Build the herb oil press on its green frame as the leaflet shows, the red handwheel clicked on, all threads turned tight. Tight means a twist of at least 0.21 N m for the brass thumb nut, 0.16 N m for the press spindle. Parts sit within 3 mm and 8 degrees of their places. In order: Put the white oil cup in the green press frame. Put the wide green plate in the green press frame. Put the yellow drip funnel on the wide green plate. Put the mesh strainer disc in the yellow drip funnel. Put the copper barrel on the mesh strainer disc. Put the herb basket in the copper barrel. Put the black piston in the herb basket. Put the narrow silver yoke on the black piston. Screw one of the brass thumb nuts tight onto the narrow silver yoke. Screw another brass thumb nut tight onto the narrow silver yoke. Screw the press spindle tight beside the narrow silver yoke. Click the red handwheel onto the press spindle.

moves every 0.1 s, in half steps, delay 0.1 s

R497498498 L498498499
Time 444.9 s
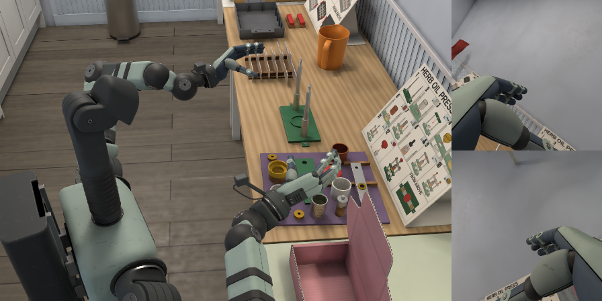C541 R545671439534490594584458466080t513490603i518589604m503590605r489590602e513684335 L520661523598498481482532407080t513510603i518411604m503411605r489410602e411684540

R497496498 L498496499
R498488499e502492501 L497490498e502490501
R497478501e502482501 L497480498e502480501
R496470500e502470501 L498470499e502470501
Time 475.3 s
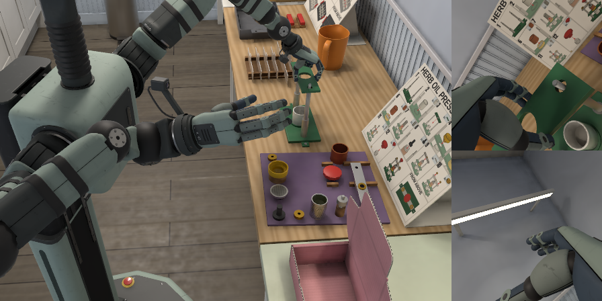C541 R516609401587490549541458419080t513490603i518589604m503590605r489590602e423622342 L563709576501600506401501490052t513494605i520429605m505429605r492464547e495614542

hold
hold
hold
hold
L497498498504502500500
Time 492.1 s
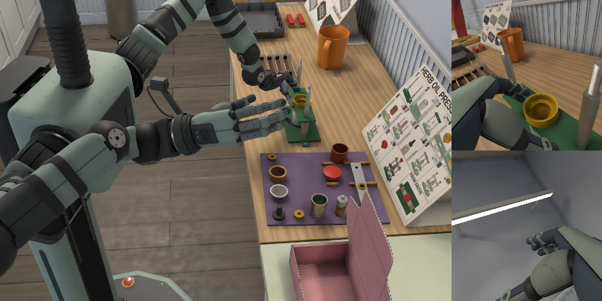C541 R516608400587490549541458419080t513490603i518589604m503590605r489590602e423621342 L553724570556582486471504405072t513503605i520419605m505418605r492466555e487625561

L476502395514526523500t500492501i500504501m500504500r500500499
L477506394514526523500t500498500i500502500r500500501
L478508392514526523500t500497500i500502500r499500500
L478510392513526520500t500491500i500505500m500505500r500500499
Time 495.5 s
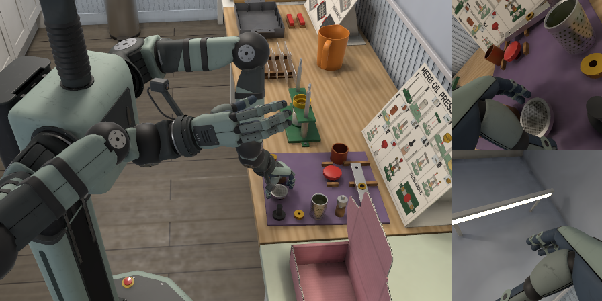C541 R516609400587490549541458419080t513490603i518589604m503590605r489590602e423621342 L537751495500600500417500444063t513499604i520423606m505422605r491466556e513640498

Lt500493500i500504500m500505500
Lm500505500
Lt500494500i500504500m500505500
Lt500494500i500504500m500505500
Li500504500m500505500
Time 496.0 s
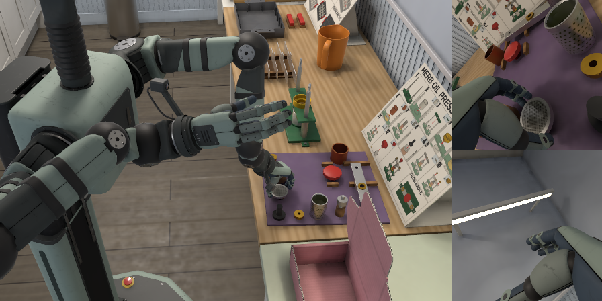C541 R516609400587490549541458419080t513490603i518589604m503590605r489590602e423621342 L537751495499600500417500444051t513491604i520427606m505428605r491466556e513640498

Lt500495500i500504500m500505500
Lt499500500i500504500m500499500
Lt500497500i500501500m500501500
Lt500491500i500502500m500504500r500500498
Lt501484499i500505500m500507499
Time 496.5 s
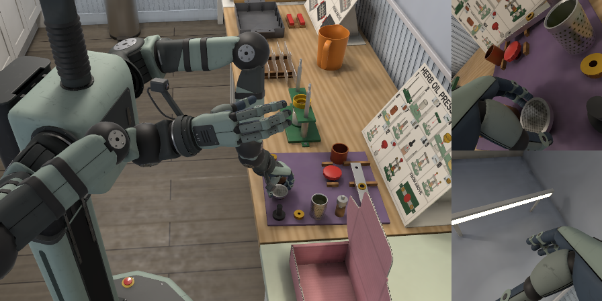C541 R516609400587490549541458419080t513490603i518589604m503590605r489590602e423621342 L537751495499600500417500444049t513491604i520430606m505429605r491466555e513640498

Lt501485498r500500497
Lt501485498i499508499m500508498
Lm500509498r500500498
Lr500500498
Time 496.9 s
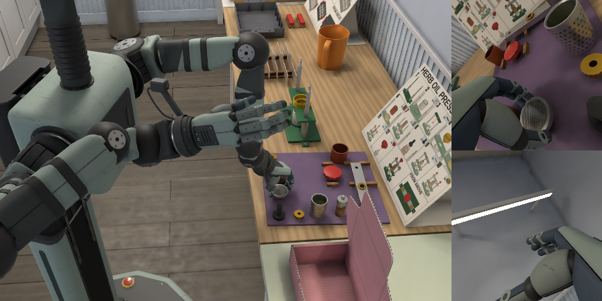C541 R516609400587490549541458419080t513490603i518589604m503590605r489590602e423621342 L537751495499600500417500444046t513488605i520430605m505430605r492466552e513640498

Lr500500498
hold
L498496503m500508499r500500498
L498482503
L499466506
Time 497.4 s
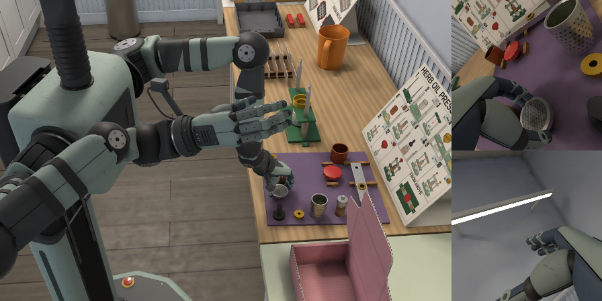C541 R516609400587490549541458419080t513490603i518589604m503590605r489590602e423621342 L537750495499600500417500444046t513489605i520430605m505430605r492466550e513638499

L502462527498496499500r500499498
L505464553498490499500
L509466576500486500500
L511466592500484500500
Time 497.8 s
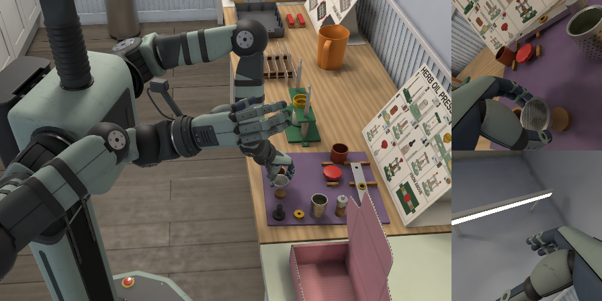C541 R516609400587490549541458419080t513490603i518589604m503590605r489590602e423622342 L538743502500600500420500440046t513489605i520430605m505430605r492465548e512631508

L511468596500484500500r500499499
L510470598500484500500e483476584
L512472597500484500500
L514472598500484500500
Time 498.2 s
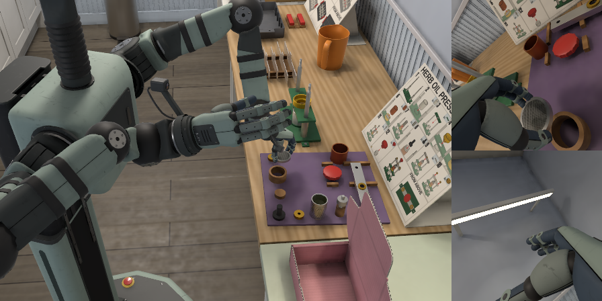C541 R516609400587490549541458419080t513490603i518589604m503590605r489590602e423622342 L541736523500600500428500431046t513489605i520430605m505430605r491464547e508625525

L515472597500484500500
L518474596501484498500
L522474596501482498500
L523476595500482500500
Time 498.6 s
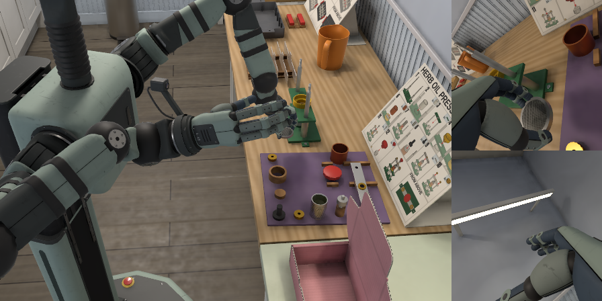C541 R516609400587490549541458419080t513490603i518589604m503590605r489590602e423622342 L545731544500600500437500422046t513489605i520430605m505430605r491464547e502621539

L528478595500484500500
L531480595500484500500
L537482592500484500500
L542484588501484498500
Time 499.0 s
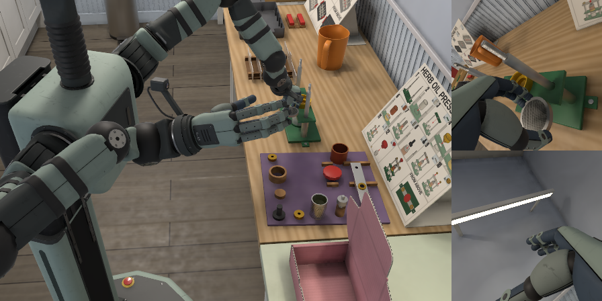C541 R516609400587490549541458419080t513490603i518589604m503590605r489590602e423622342 L552726565500600500448500415046t513489605i520430605m505430605r491464547e498623547

L542488576501486498500
L537492561501488498500
L524504536500492500500
L511514516
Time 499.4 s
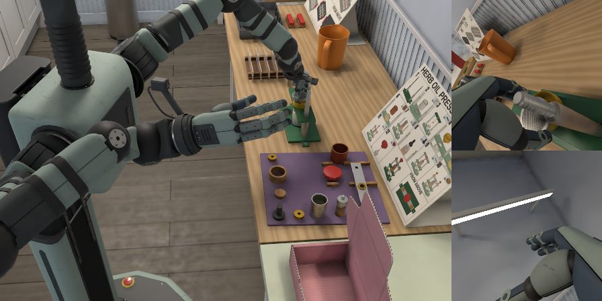C541 R516609400587490549541458419080t513490603i518589604m503590605r489590602e423621342 L561725580500600500456500410046t513489605i520430605m505430605r491464547e501629547

L501512506
L497504501501500498500
hold
hold
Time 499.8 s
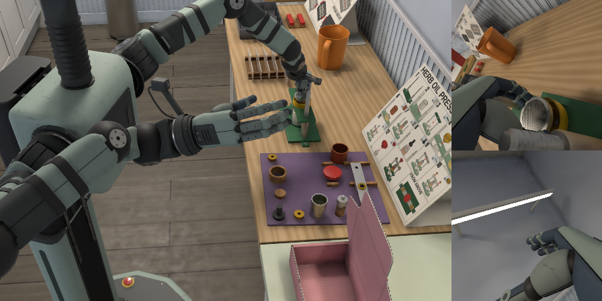C541 R516609400587490549541458419080t513490603i518589604m503590605r489590602e423621342 L562727581500600500457500410046t513489605i520430605m505430605r491464547e502630547

L498496499
hold
L499496497
L498494496
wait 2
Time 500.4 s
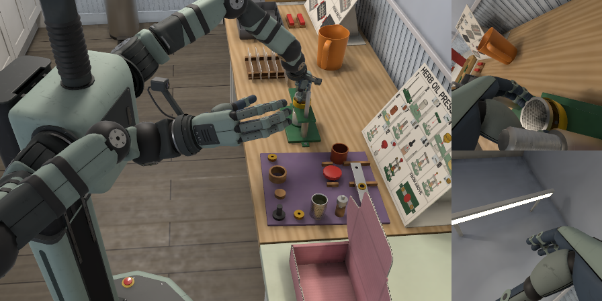C541 R516609400587490549541458419080t513490603i518589604m503590605r489590602e423621342 L562727581500600500457500410046t513489605i520430605m505430605r491464547e502630547

hold
L498500499
L498504499501500503500
L500506500501500506500
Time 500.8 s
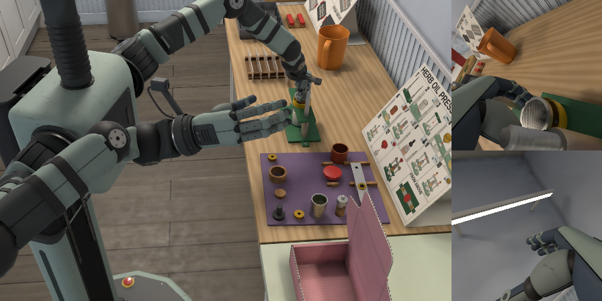C541 R516609400587490549541458419080t513490603i518589604m503590605r489590602e423621342 L562727581499600500457500410046t513489605i520430605m505430605r491464547e502630546

L498506499
L498506499
L498504499
L498502499
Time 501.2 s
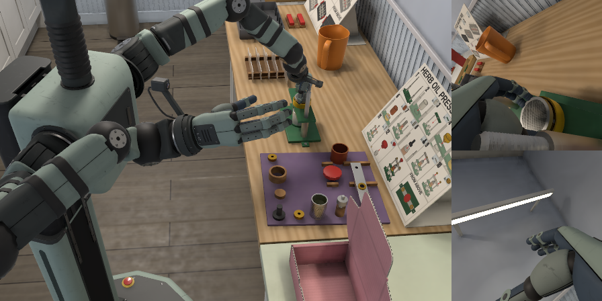C541 R516609400587490549541458419080t513490603i518589604m503590605r489590602e423621342 L562729581498600501457500410046t513489605i520430605m505430605r491464547e503632546

L497504498499500502500
L497506498
L498498499500500500500
hold
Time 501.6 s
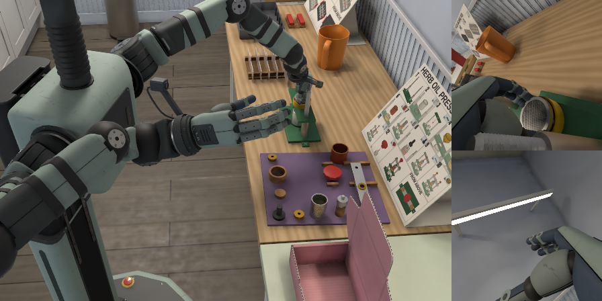C541 R516609400587490549541458419080t513490603i518589604m503590605r489590602e423621342 L562729581497600501457500410046t513489605i520430605m505430605r491464547e503632545

L497498501
hold
hold
hold
Lt500490499i499505500m500505499
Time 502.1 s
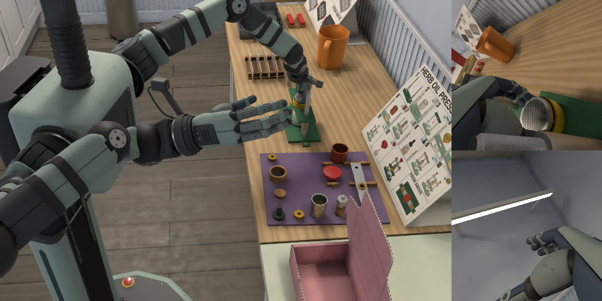C541 R516609400587490549541458419080t513490603i518589604m503590605r489590602e423621342 L562729581498600501457500410046t513489605i520430605m505430605r491464547e503632545

Lt500498500i500501500m500501500
Lt500501500i500499500m500499500
hold
Lt500501500i500499500m500499500
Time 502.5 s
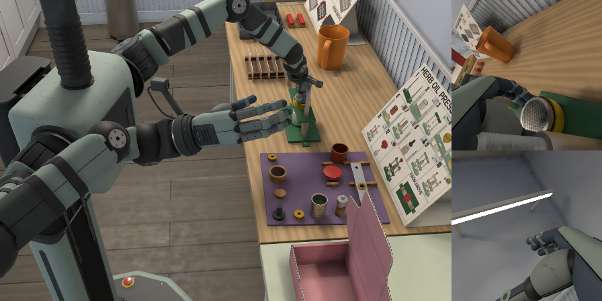C541 R516609400587490549541458419080t513490603i518589604m503590605r489590602e423621342 L562729581497600501457500410049t513491605i520429605m505429605r491464547e503632545

Li500499500m500499500
Lt500503500i500496500m500496500
Lt500507500i500494500m500494500r500501503
Lm500495500r500501504
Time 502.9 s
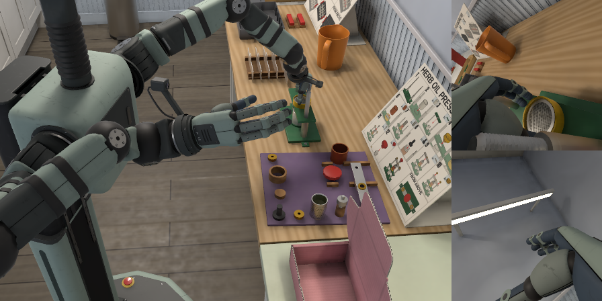C541 R516609400587490549541458419080t513490603i518589604m503590605r489590602e423621342 L562729581497600501457499410055t513494605i520425605m505426605r492465547e503632545

Li500498500m500498500r500501504
Lr500501505
Lr500501505
hold
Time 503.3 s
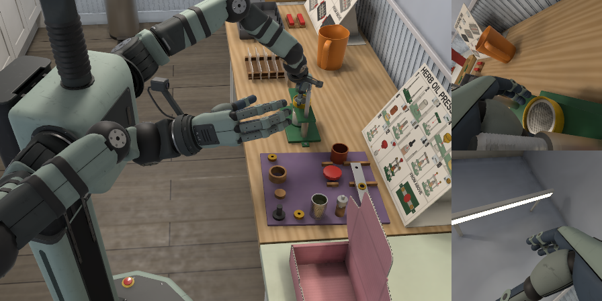C541 R516609400587490549541458419080t513490603i518589604m503590605r489590602e423621342 L562729581497600501457499410062t513498605i520423605m505423605r492466553e503632545

hold
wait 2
L496500500
hold
hold
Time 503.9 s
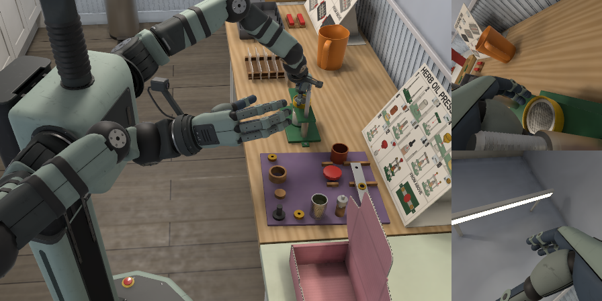C541 R516609400587490549541458419080t513490603i518589604m503590605r489590602e423621342 L562729581497600501457499410062t513498605i520423605m505423605r492466555e503632545

L497482498
L493466496498500499500
L482466479496498491500
L466480460493494481500
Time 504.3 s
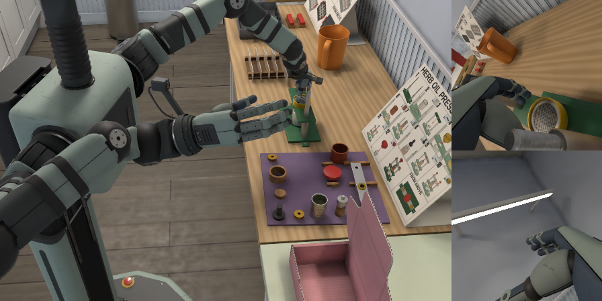C541 R516609400587490549541458419080t513490603i518589604m503590605r489590602e423621342 L560724579500600499457499410062t513498605i520423605m505423605r492466555e500627547

L456494442491494473500
L456504430489494469500t500502500i500498500m500497500
L462508425488494467500
L472512421488494467500m500498500
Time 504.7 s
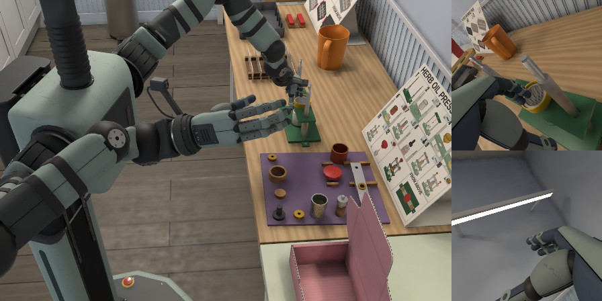C541 R516608400587490549541458419080t513490603i518589604m503590605r489590602e423622342 L553725565522597492462501408065t513500605i520422605m505421605r492466555e494622553

L486516421487492468500
L501520423487492468500
L520524430488494467500
L535526440488494467500
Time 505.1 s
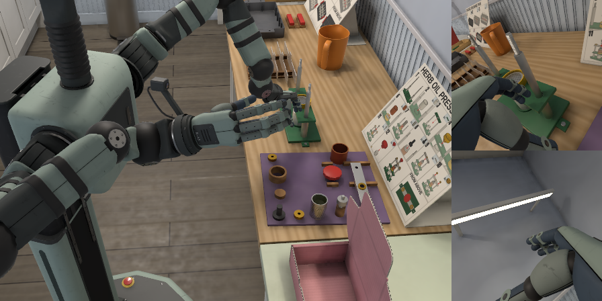C541 R516609400587490549541458419080t513490603i518589604m503590605r489590602e423621342 L554729548546588485467502406066t513500605i520421605m505421605r492466555e499627549

L550528454489494469500
L560530464489494469500
L564530474487494468500
L563528483489494469500
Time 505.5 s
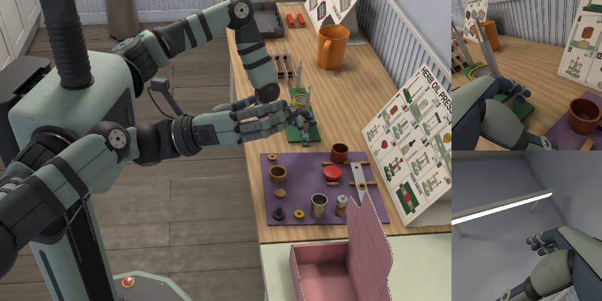C541 R516609400587490549541458419080t513490603i518589604m503590605r489590602e423621342 L567735540566573481472501404066t513500605i520421605m505421605r492466555e507639541

L551524487492496479500
L534518491496498491500
L515508495
L503502499
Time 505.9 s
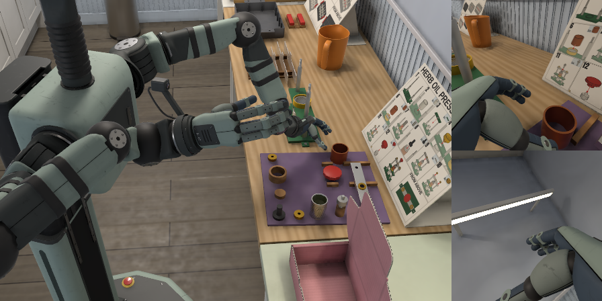C541 R516609400587490549541458419080t513490603i518589604m503590605r489590602e423621342 L576739538573565480474500404066t513500605i520421605m505421605r492466555e510646537

hold
L497498501
hold
hold
L499498502
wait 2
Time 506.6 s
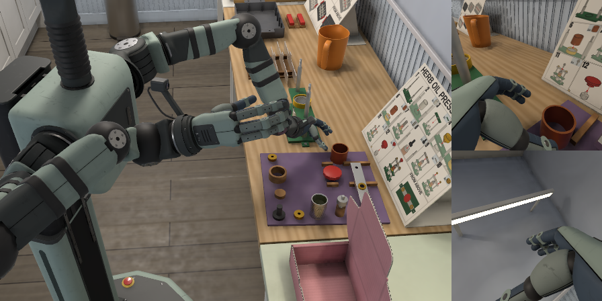C541 R516609400587490549541458419080t513490603i518589604m503590605r489590602e423621342 L576739538573566480474500404066t513500605i520421605m505421605r492466555e510646537

hold
L512510496499500497500
L526522493
L532530490
L532528490
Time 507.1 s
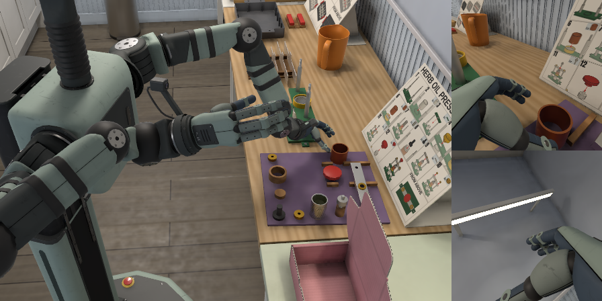C541 R516609400587490549541458419080t513490603i518589604m503590605r489590602e423621342 L580743537574565480474500404066t513500605i520421605m505421605r492466555e512652533

L529526492
L523520493
L512512496
hold
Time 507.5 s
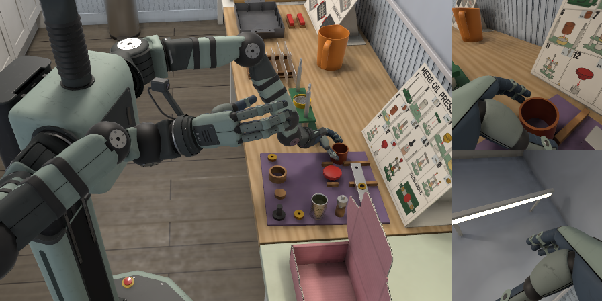C541 R516609400587490549541458419080t513490603i518589604m503590605r489590602e423621342 L586748535574565480474500404066t513500605i520421605m505421605r492466555e513658529

hold
Lt500499500i500502500m500502500
Lt500496500i500505500m500505500
Li500505500
Lt500496500i500505500m500505500
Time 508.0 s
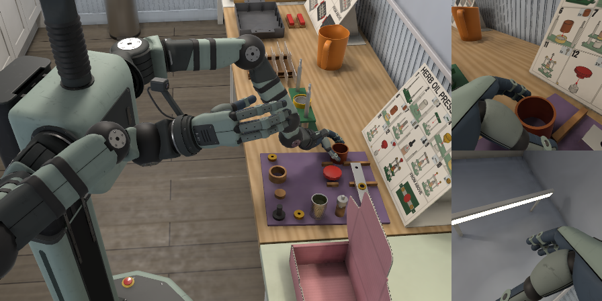C541 R516609400587490549541458419080t513490603i518589604m503590605r489590602e423621342 L586748535574565480474500404061t513498605i520424605m505424605r492466555e513658529

Lt500496500i500505500m500505500
Lt500496500i500505500m500505500
Lt500496500i500505500m500505500
Lt500496500i500505500m500505500
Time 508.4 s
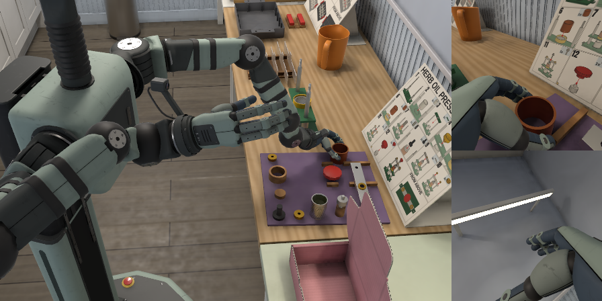C541 R516609400587490549541458419080t513490603i518589604m503590605r489590602e423621342 L586748535574565480474500404051t513494605i520430605m505430605r492466555e513658529

Lt500496500i500499500m500505500
Lt500496500i500502500m500502500
Lt500486499i499507500m500506499r500500498
Lt501476496i499512498m500511497
Lt501474495i499513498m500513496r500500497
Lt502473494i499514497m500515496
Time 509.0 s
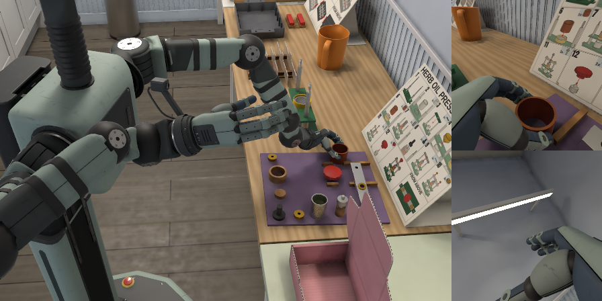C541 R516609400587490549541458419080t513490603i518589604m503590605r489590602e423621342 L586748535574565480474500404045t513491605i520432605m505432605r492466553e513658529

Li499514498r500500498
Lr500500498
Lr500500498
L497494501501500498500
L497480501r500499498
L492462502
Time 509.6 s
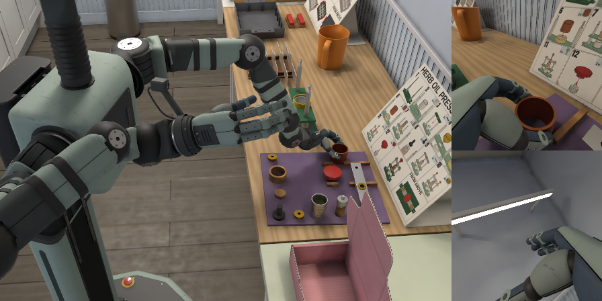C541 R516609400587490549541458419080t513490603i518589604m503590605r489590602e423621342 L586748535574565480473500404045t513490604i520433605m505433605r492466550e513657530

L471452508
L447450514500498500500r500499498
L428448521500496500500
L416446528
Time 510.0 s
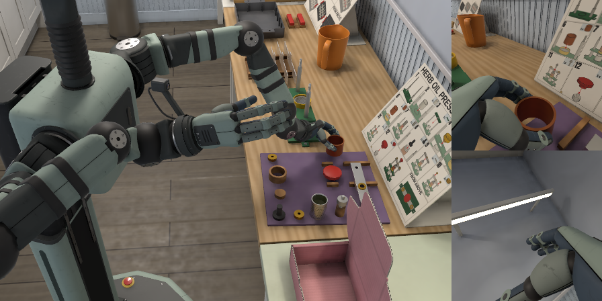C541 R516609400587490549541458419080t513490603i518589604m503590605r489590602e423621342 L579738537574565481474500403045t513490604i520433605m505433605r492465548e510645538

L411448537500496500500
L414450543
L423454556500496500500
L432458568e447448552
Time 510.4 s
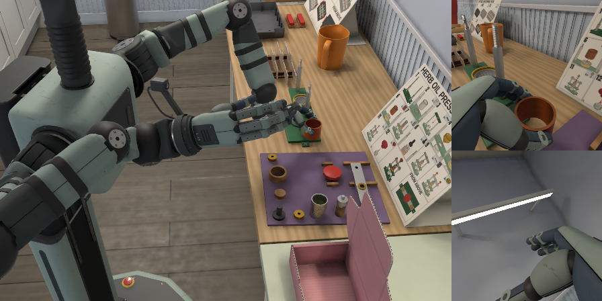C541 R516609400587490549541458419080t513490603i518589604m503590605r489590602e423622342 L561727545574565482477500403045t513491604i520433605m505433605r492465547e500635552

L446468582500496500500e453442530
L468474593e464442508
L495478598500496500500e480460497
L521480598501496498500
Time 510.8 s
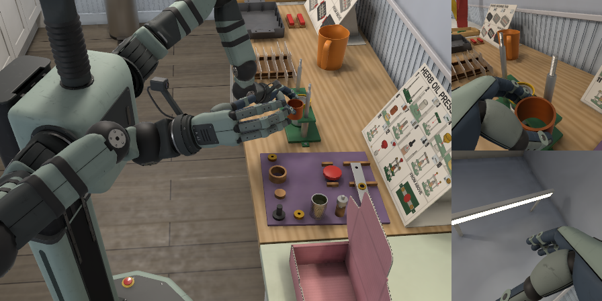C541 R516609400587490549541458419080t513490603i518589604m503590605r489590602e423622342 L552721564575565484479500402045t513491604i520433605m505433605r492465547e492623555

L537486584
L541490566500498500500
L530502542
L513512520500498500500
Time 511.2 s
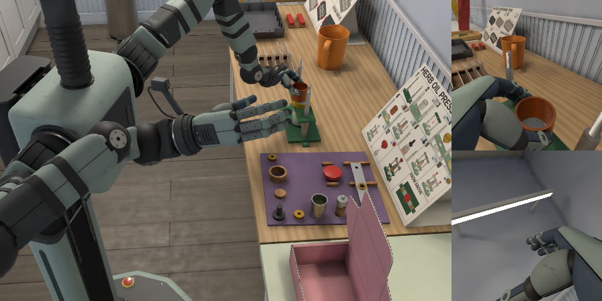C541 R516609400587490549541458419080t513490603i518589604m503590605r489590602e423621342 L560719581575564486481500402045t513491604i520433605m505433605r492465547e492625556

L501508506
L498500499
hold
hold
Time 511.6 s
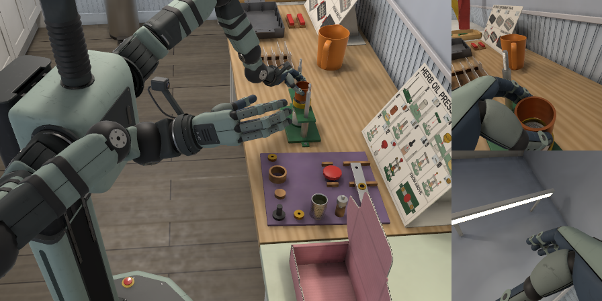C541 R516609400587490549541458419080t513490603i518589604m503590605r489590602e423621342 L561721582575565486482500402045t513491604i520433605m505433605r492465547e493627557

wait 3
L497498498t503473495r500499500
hold
L497496498
L497496498
hold
